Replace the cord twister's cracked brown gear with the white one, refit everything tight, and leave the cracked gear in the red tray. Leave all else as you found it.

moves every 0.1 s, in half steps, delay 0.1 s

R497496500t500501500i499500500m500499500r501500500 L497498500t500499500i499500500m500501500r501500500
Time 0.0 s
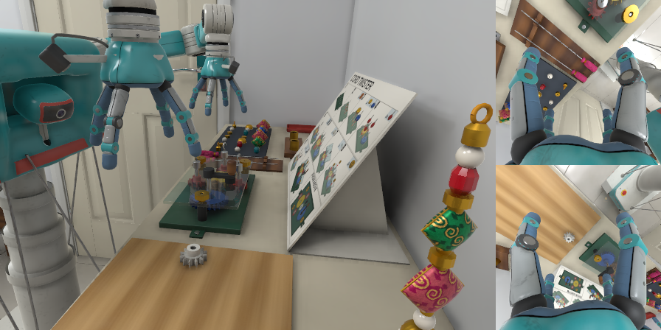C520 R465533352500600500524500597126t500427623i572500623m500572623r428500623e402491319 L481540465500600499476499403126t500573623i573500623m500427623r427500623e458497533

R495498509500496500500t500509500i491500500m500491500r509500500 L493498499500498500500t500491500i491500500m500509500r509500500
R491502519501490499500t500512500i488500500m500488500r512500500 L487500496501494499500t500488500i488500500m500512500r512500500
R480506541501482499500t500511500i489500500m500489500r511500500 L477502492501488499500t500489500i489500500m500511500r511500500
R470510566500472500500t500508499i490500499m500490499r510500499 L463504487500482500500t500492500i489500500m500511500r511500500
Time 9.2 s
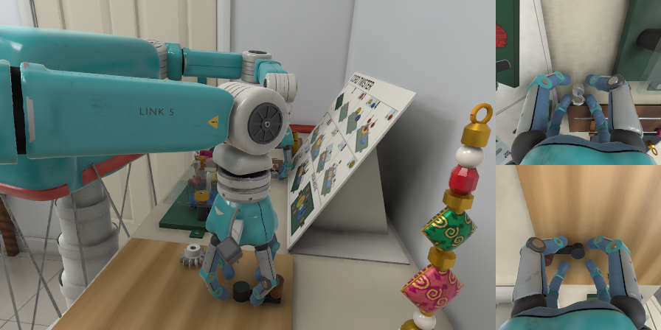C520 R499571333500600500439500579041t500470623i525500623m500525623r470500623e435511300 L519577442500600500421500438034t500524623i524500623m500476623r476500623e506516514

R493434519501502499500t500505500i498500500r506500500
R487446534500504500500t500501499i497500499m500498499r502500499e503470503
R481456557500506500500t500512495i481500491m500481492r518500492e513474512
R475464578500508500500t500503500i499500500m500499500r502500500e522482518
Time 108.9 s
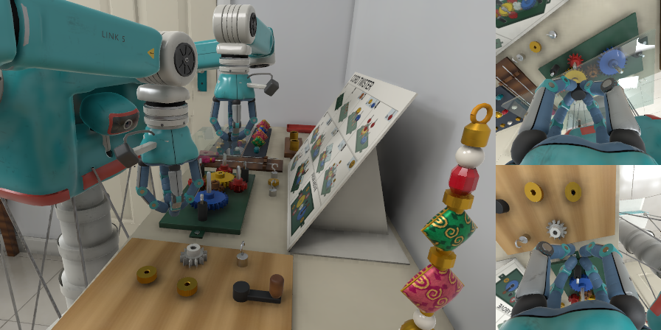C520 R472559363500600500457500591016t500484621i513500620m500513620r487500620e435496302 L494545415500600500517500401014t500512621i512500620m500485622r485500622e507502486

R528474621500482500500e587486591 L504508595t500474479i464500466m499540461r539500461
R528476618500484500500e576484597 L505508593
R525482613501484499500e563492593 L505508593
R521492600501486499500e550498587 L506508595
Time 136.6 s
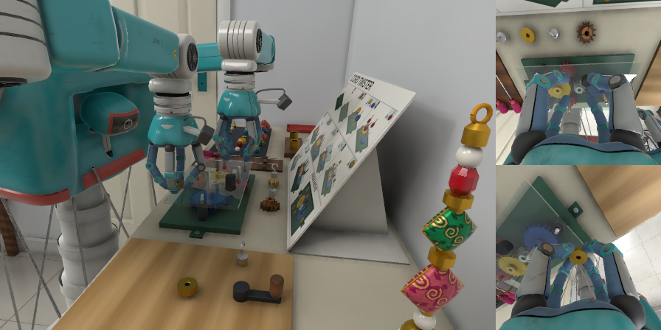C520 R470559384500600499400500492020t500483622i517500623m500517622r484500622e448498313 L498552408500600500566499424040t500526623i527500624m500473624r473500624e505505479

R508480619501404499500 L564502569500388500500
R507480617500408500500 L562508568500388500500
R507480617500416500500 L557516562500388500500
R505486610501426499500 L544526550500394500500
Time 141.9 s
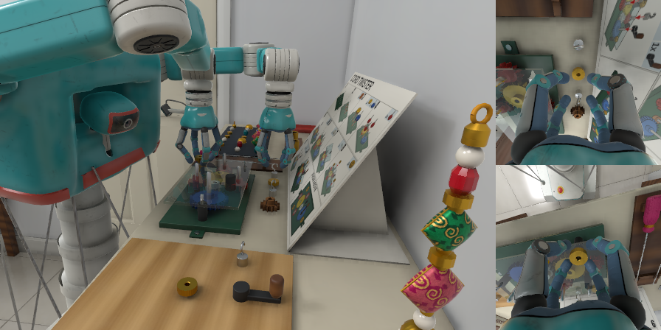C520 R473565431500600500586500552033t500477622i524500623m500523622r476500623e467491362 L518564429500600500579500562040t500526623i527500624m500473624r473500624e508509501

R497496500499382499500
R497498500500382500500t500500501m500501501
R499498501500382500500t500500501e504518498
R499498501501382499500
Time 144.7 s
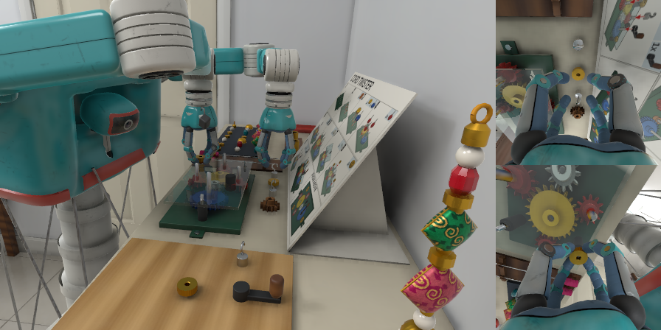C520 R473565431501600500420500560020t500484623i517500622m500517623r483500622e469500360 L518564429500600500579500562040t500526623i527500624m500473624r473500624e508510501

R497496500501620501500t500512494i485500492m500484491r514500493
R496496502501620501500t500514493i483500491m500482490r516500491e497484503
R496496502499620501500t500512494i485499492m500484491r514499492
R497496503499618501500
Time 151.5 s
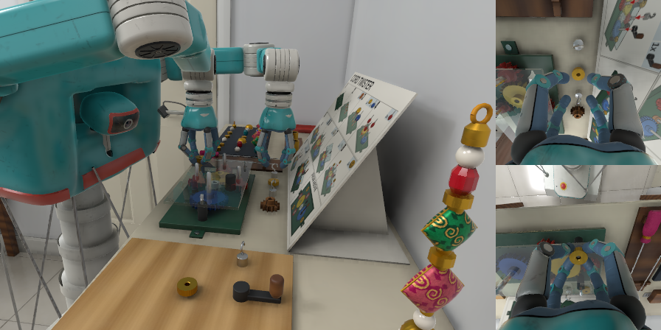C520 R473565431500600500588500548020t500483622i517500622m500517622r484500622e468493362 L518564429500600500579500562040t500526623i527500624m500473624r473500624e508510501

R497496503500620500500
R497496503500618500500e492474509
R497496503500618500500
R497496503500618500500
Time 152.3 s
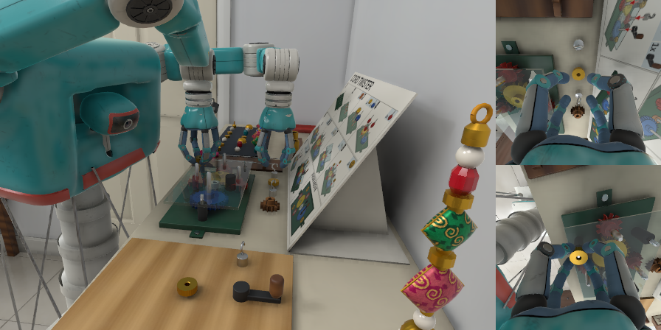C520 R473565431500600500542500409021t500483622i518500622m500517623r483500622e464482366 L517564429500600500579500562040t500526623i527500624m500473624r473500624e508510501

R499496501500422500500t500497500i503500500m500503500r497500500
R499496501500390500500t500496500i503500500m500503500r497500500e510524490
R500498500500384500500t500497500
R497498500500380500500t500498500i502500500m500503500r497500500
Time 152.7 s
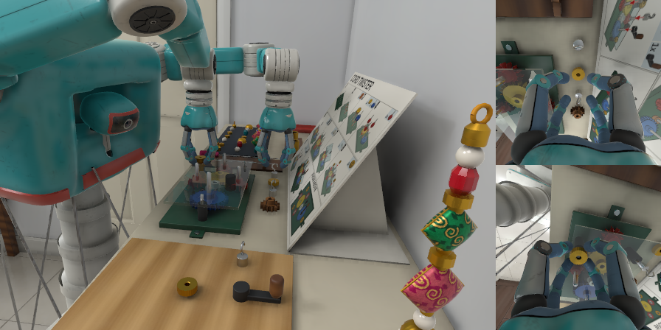C520 R473564431500600500584500445028t500479622i521500622m500521623r480500623e465485364 L518564429500600500579500562040t500526623i527500624m500473624r473500624e508510501

R497498500500382500500t500499500i502500500
R497498500500380500500t500498500r497500500e506520494
R499498501501382499500i502500500
R499498501501382499500t500498501
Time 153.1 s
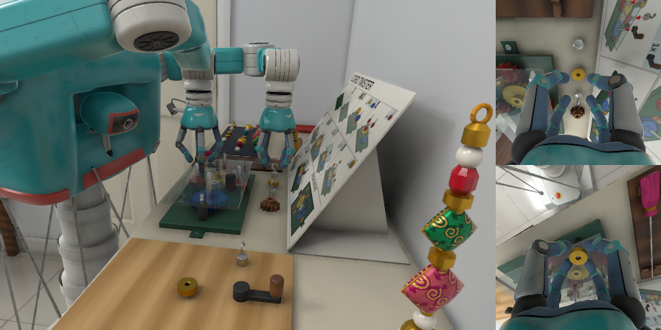C520 R473565431500600500595500531033t500477622i523500623m500523623r477500623e467490362 L518564429500600500579500562040t500526623i527500624m500473624r473500624e508510501

R499496499500382500500t500499501i501500501
R499498499499382499500m500501500e503512497
R499498501499380499500
R499498501500380500500
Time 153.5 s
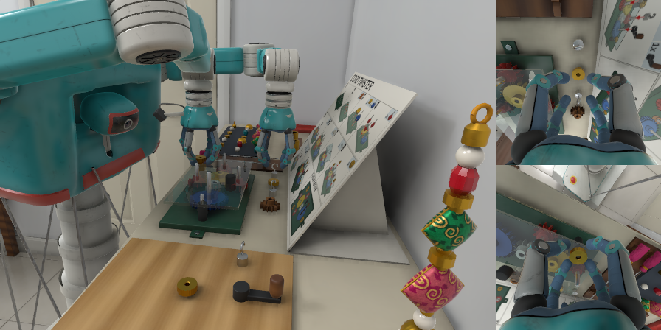C520 R473565431500600500536500593035t500476623i524500623m500524623r476500623e468495361 L518564429500600500579500562040t500526623i527500624m500473624r473500624e508510501

R497498500500380500500
R497496500500382500500e503514497
R499496501500382500500
R499496501501380499500
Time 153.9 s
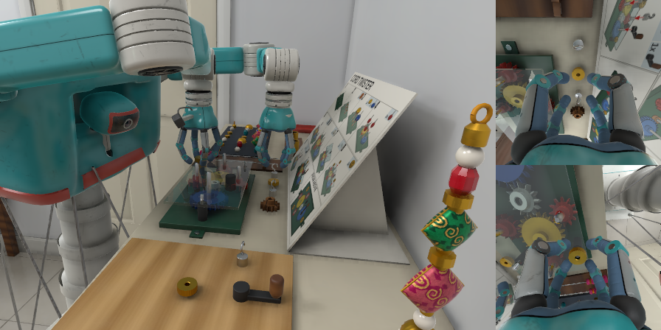C520 R473564431500600500450500586035t500476623i524500624m500524623r476500623e469499360 L518563429500600500579500562040t500526623i527500624m500473624r473500624e508509501

R499500499500380500500e501512499
R500498500500382500500
R499496501500382500500
R497496500501380499500e501512499
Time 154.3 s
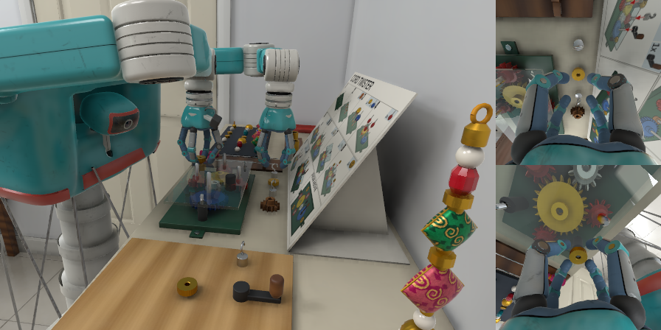C520 R473565431500600500401500515035t500476623i524500624m500524623r476500623e469501360 L518564429500600500579500562040t500526623i527500624m500473624r473500624e508510501

R497498500501380499500t500504500i495500500m500496500r503500500
R499498501501380499500t500505500i494500500r504500501
R499498501500380500500t500505500i494500500m500496501e501508501
R499498499499384499500t500505500i494500499m500495500r505500500
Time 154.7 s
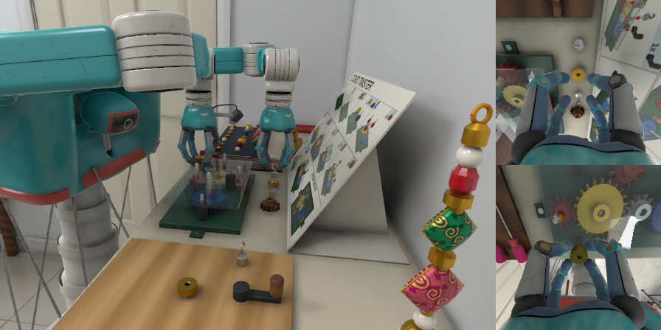C520 R473565431500600500427500432029t500479623i520500624m500521623r478500623e470504359 L518564429500600500579500562040t500526623i527500624m500473624r473500624e508509501

R499496499500394500500t500505500i499500500m500495500r506500500
R499496501500434500500t500503499i495500498m500496498r505500498
Rt500508495i487500493m500489494r512500494
Rt500512493i481500490m500483491r517500491
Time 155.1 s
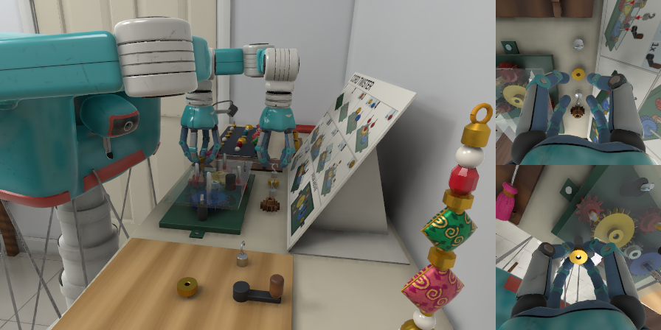C520 R473564431500600500480500402023t500482624i518500623m500518623r482500623e470506359 L517564429500600500579500562040t500526623i527500624m500473624r473500624e508510501

Rr516500491
Rr516500491
hold
R496494502
hold
Rt500512494i481500490m500483491r517500491
Rt500514492i479500488m500481489r519500489
Rt500515491i476500486m500478487r521500487
Rt500516491i475500485r522500486
R496494502500524500500t500521486i468500477m500470479r530500479
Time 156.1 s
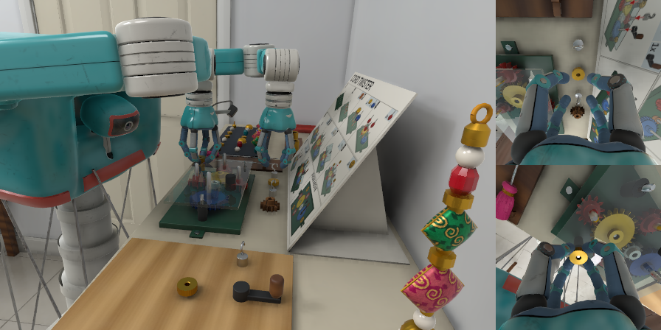C520 R473565431500600500480500402020t500484622i517500622m500517622r483500622e470506359 L518564429500600500579500562040t500526623i527500624m500473624r473500624e508510501

R496494502500568500500t500523485i466500475m500468477r531500477
R496494502500602500500r532500477
R496494502500616500500e499486501
R496494502500620500500
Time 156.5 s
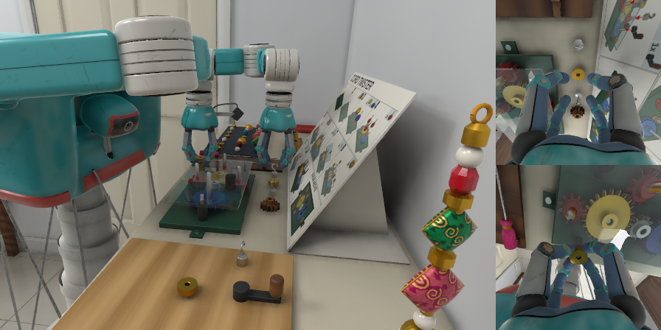C520 R473565431500600500432500427019t500484622i516500622m500516622r484500622e470506359 L518564429500600500579500562040t500526623i527500624m500473624r473500624e508510501

R496494502500620500500
R496494502500620500500
R496494502500620500500e496484502
R496494502500620500500
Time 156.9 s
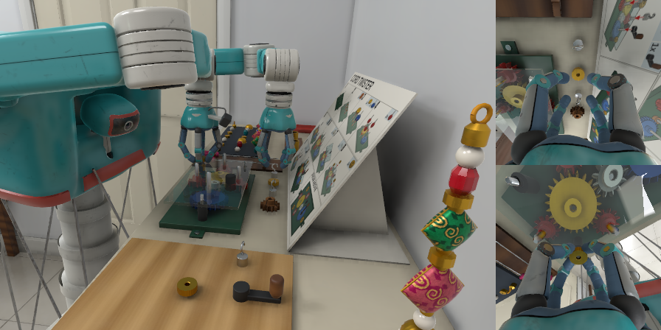C520 R473565431500600500400500508019t500484622i516500622m500516622r484500622e470503360 L518564429500600500579500562040t500526623i527500624m500473624r473500624e508510501

R496494502500620500500
R497494503500620500500e497484503
R497494503500620500500
R496494502500622500500
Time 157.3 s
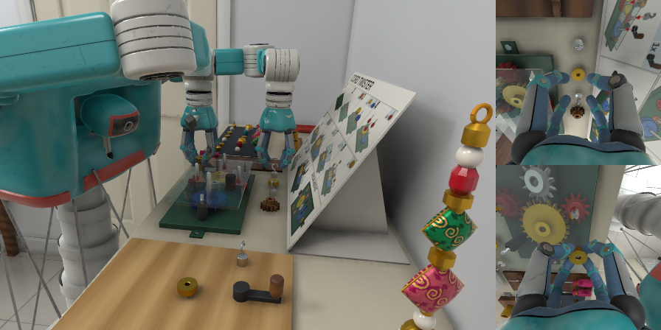C520 R473565431500600500443500582019t500484622i516500622m500516622r484500622e469500360 L518564429500600500579500562040t500526623i527500624m500473624r473500624e508510501

R497494503500622500500e496478504
R497494503500622500500
R497494503501620499500
R497494503501620499500e494476503
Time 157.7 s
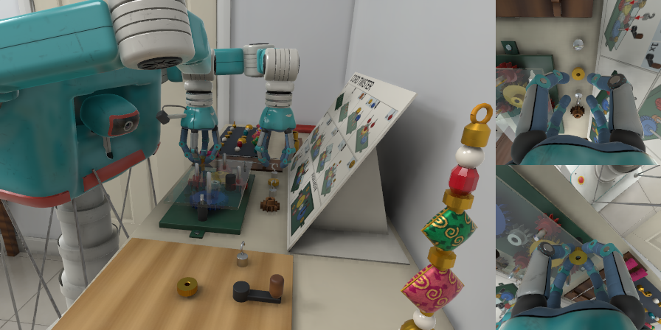C520 R473565431500600500529501596019t500484622i516500622m500516622r484500622e468496361 L518564429500600500579500562040t500526623i527500624m500473624r473500624e508510501

R497494503500622500500
R497494503500622500500
R497494503500620500500e493476507
R497494503500618500500
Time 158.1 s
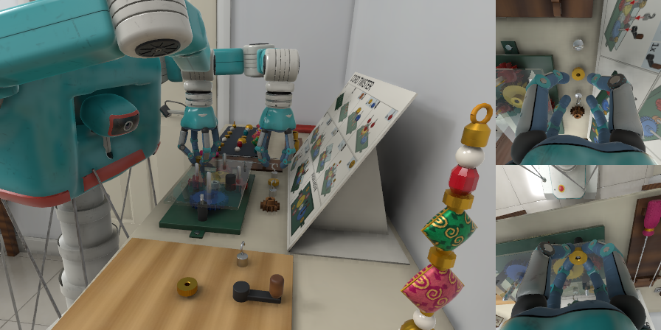C520 R473565431500600500593500537019t500484622i516500622m500516622r484500622e467492362 L518564429500600500579500562040t500526623i527500624m500473624r473500624e508510501

R497494503500620500500
R496494502500620500500e490470507
R496494502501620499500
R497494503500618500500t500512493i481500489m501482490r518500490
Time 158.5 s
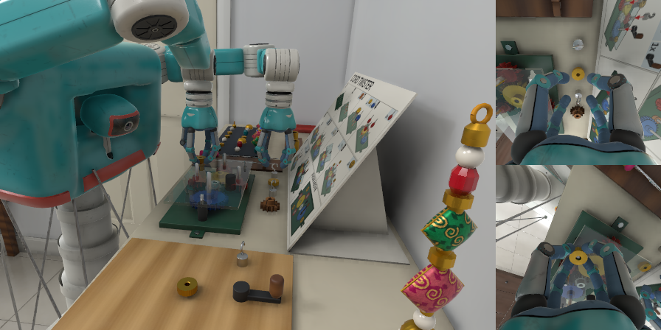C520 R473565431500600500587500451019t500484622i516500622m500516622r484500622e466487364 L518564429500600500579500562040t500526623i527500624m500473624r473500624e508510501

R497494503500616500500t500499500i499500500m500499500r501500500e488470513
R496494502500574500500t500498500i501500500m500501500r499500500
R496494502500506500500t500497500i502500500m500502500r498500500
R497496500500444500500t500497500i503500499m500502499r497500499
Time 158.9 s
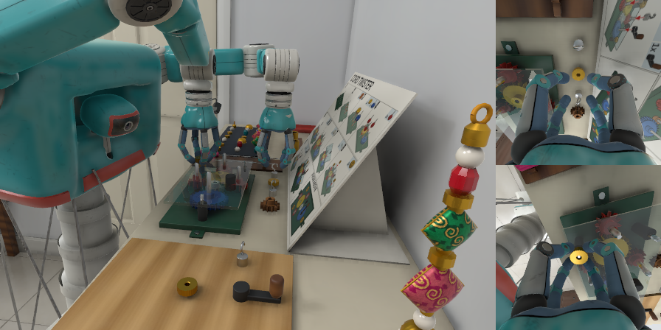C520 R473565431500600500540500408024t500482622i519500623m500519623r482500623e463481366 L517564429500600500579500562040t500526623i527500624m500473624r473500624e508510501

R499498501500404500500t500497500m500502499r497500500
R499498501500388500500r497500500e510524487
R500498500500384500500
R499498499500382500500i502500500
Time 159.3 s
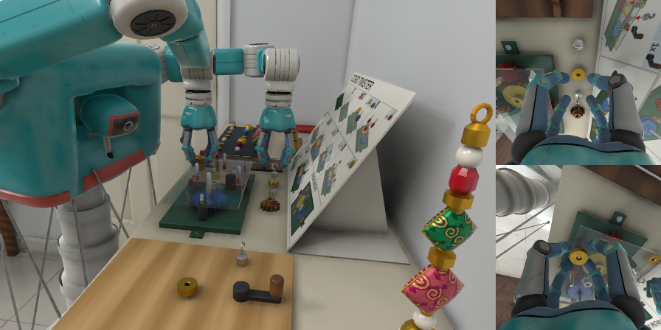C520 R473564431500600500590500457029t500479622i521500622m500522622r479500622e465485364 L518564429500600500579500562040t500526623i527500624m500473624r473500624e508510501

R497498500500382500500t500498501i502500501m500501501r498500501e507522490
R499496501500382500500i503500501m500502501
R499496501500382500500t500498501
R500498500500384500500t500498500r499500500
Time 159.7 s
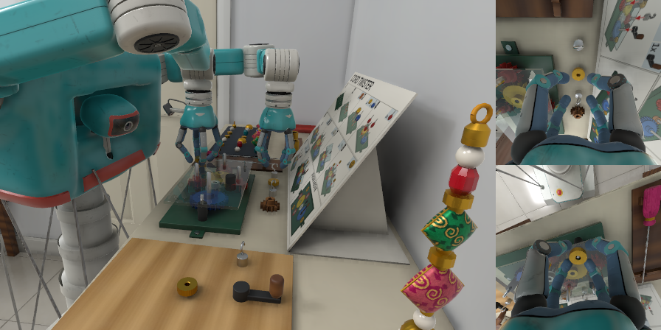C520 R473564431500600500591500542032t500477623i523500623m500523623r477500623e467491362 L517564429500600500579500562040t500526623i527500624m500473624r473500624e508510501

R499498499500382500500m500501500r499500500e504516496
R497498500500380500500t500499500
R497498500500382500500r499500500
R499498501500382500500
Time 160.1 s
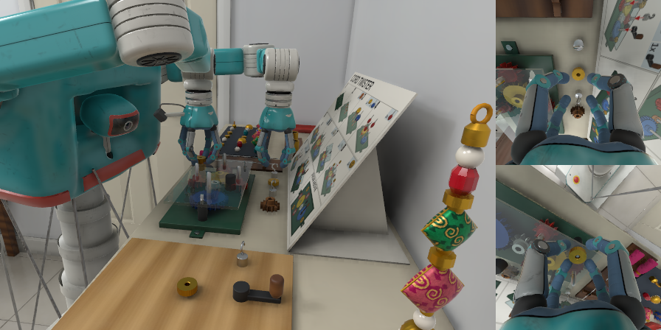C520 R473565431500600500524500597035t500476623i524500623m500524623r476500623e468495361 L517564429500600500579500562040t500526623i527500624m500473624r473500624e508510501

R499496501501382499500e503514497
R497496500500382500500
R499498501500382500500
R499498501500382500500e503516500
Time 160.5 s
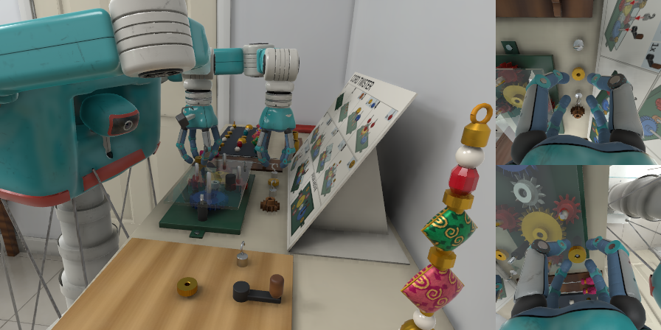C520 R473564431500600500440500580035t500476623i524500623m500524623r476500623e469499360 L517564429500600500579500562040t500526623i527500624m500473624r473500624e508510501

R500498500501382499500
R497496500501382499500
R497498500500382500500e501508499
R499498501500382500500
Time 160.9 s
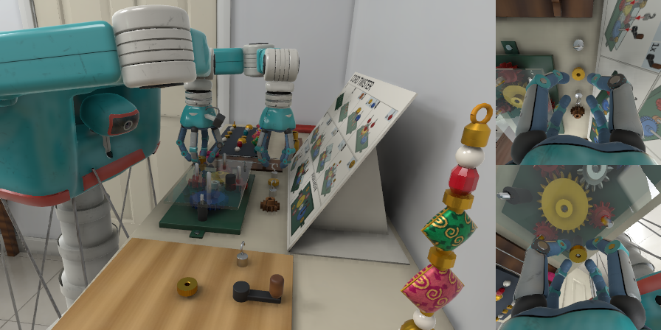C520 R473564431500600500400500504035t500476623i524500623m500524623r476500623e470503359 L517564429500600500579500562040t500526623i527500624m500473624r473500624e508510501

R500496500500382500500
R497496500500382500500t500505500i495500500m500496500r505500500
R497498500501382499500e500504497
R497498500501396499500t500505500i495500500m500495500r505500500
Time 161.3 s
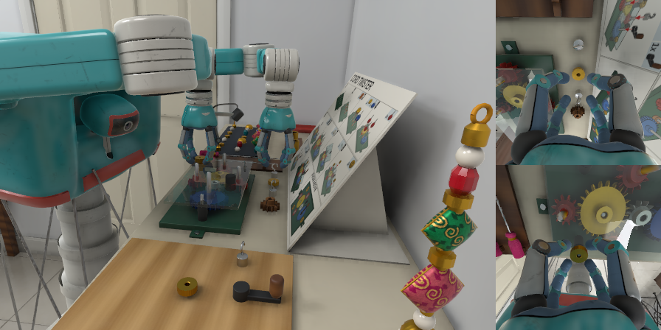C520 R473564431499600500433500425031t500478623i522500623m500523623r477500623e470505360 L517564429500600500579500562040t500526623i527500624m500473624r473500624e508510501

R500498500500420500500t500505500i495500500m500495500r506500500
R499500501500474500500t500504500i497500500m500495500
R499498501500546500500t500503498i494500497m500495498r506500497
R497496500499596499500t500509495i484500492m500484492r515500492
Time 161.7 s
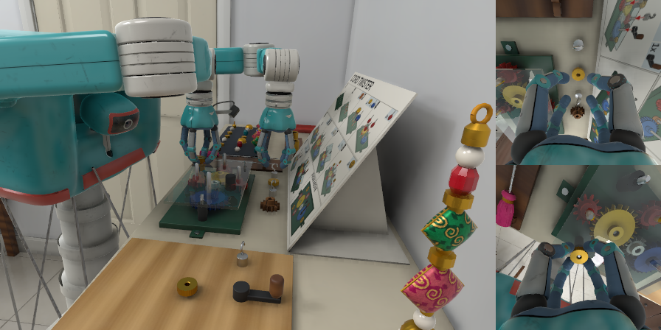C520 R473564431500600500465500406023t500483623i519500624m500519624r482500624e470506359 L518564429500600500579500562040t500526623i527500624m500473624r473500624e508510501

R497498500500614500500t500515491i476500485m500476485r522500486
R497496500500618500500t500516491i476500485r522500486e499484501
R497496500500620500500t500516491i475500485m500477486r523500486
R497494500500622500500t500517490i474500484m500475485r524500485
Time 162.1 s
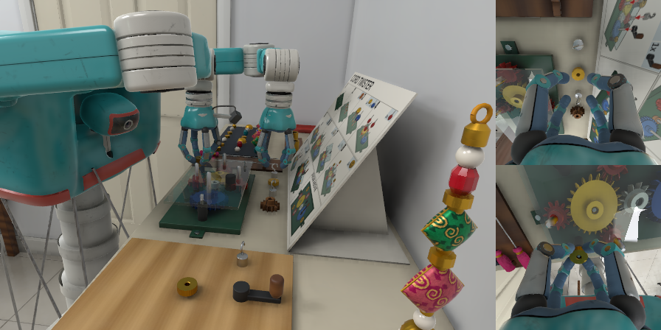C520 R473565431500600500407500464020t500483622i517500622m500517622r484500622e470504359 L518564429500600500579500562040t500526623i527500624m500473624r473500624e508510501

R497494500500620500500t500520488i471500480m500472481r527500481
R496496502500618500500t500522486i468500477m500470478r530500478e497484503
R496494502500620500500t500523485i467500476m500468476r532500476
R496494502499620501500r531500477
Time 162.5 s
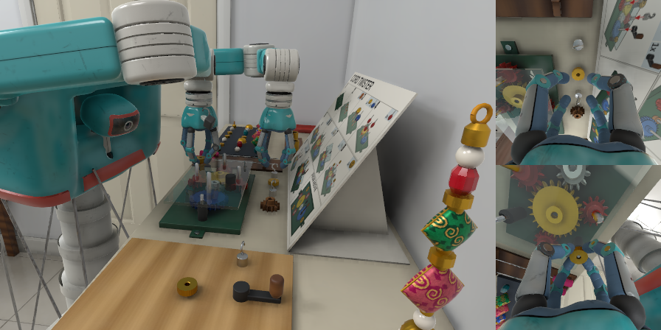C520 R473565431501600500414500550019t500484622i517500622m500516622r484500622e469502360 L518564429500600500579500562040t500526623i527500624m500473624r473500624e508510501

R496494502500618500500m500469477e497484503
R496494502500620500500
R496494502501620501500e496478504
R496494502501620501500
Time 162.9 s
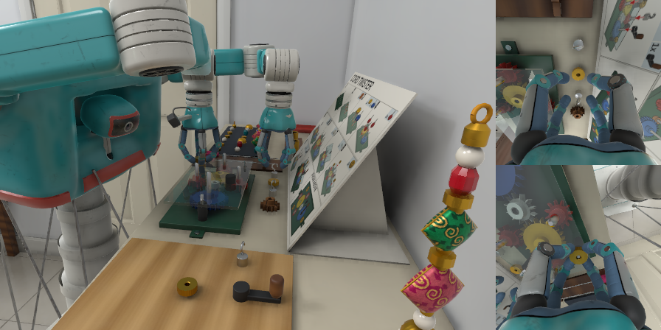C520 R473565431500600499485501599019t500484622i517500622m500516622r484500622e469499360 L518564429500600500579500562040t500526623i527500624m500473624r473500624e508510501

R494494503500620500500
R496494504500620500500
R496494504500620500500e494478506
R496494504500620500500
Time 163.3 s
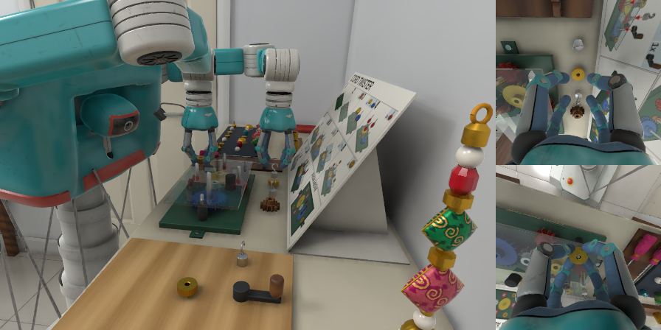C520 R473565431500600500568500573019t500484622i517500622m500516622r484500622e468495361 L518564429500600500579500562040t500526623i527500624m500473624r473500624e508510501

R497494503500620500500
R497494503501620499500e493474507
R497494503501618499500
R497494503500620500500
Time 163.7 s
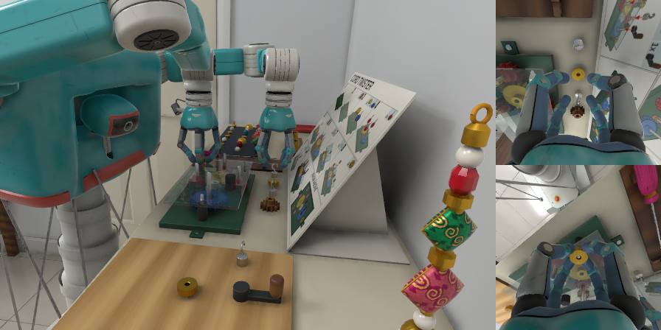C520 R473565431500600499600500493019t500484622i517500622m500517622r484500622e467490363 L518563429500600500579500562040t500526623i527500624m500473624r473500624e508510501

R497494503501620501500e490472510
R497494503500618500500
R497494503500616500500
R497494503500592500500
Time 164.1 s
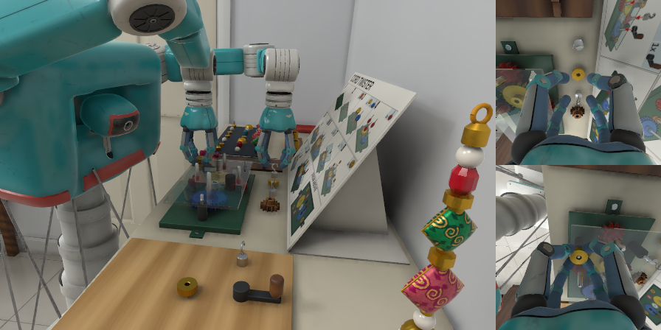C520 R473565431500600500559500419019t500484622i517500622m500517622r484500622e465484365 L518564429500600500579500562040t500526623i527500624m500473624r473500624e508510501

R499494501500546497500
Rt500519487m500465474
R500496500500504500500
hold
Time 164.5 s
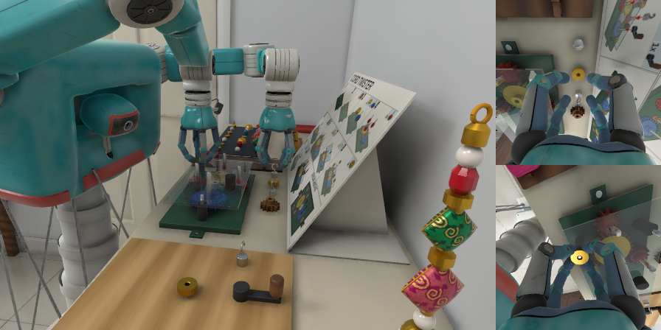C520 R473565431500600500533500405019t500486621i517500622m500518622r485500622e464482366 L518564429500600500579500562040t500526623i527500624m500473624r473500624e508510501

hold
Rt500511494i481500490m500480489r518500490
Rt500501500i499500500m500499500r501500500
Rt500499500i501500500m500501500r499500500
Rt500498500i503500500m500502500r498500500
Rt500497499i503500499m500503499r498500499
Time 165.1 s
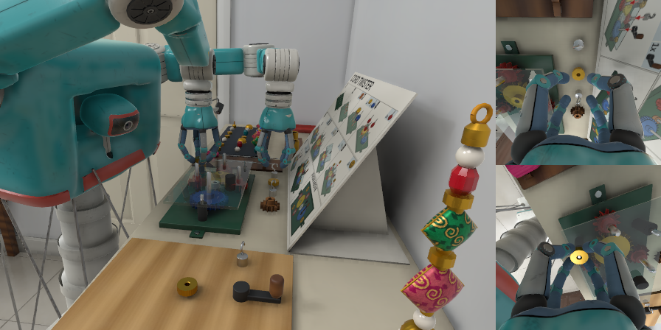C520 R473565431500600500532500405022t500484622i518500623m500520623r482500623e464482366 L517564429500600500579500562040t500526623i527500624m500473624r473500624e508510501

Rt500493500i507500500m500506500r493500500
R497498500t500492501m500506500r492500500
hold
hold
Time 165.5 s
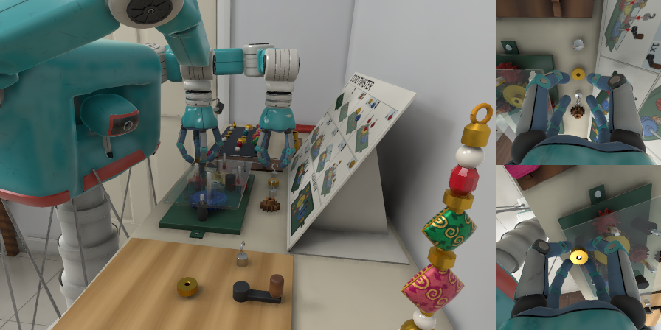C520 R473565431500600500531500405034t500477622i524500623m500524623r477500622e464482366 L518564429500600500579500562040t500526623i527500624m500473624r473500624e508510501

Rt500498501r499500501
hold
Ri501500500
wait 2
R499490501
R499478501
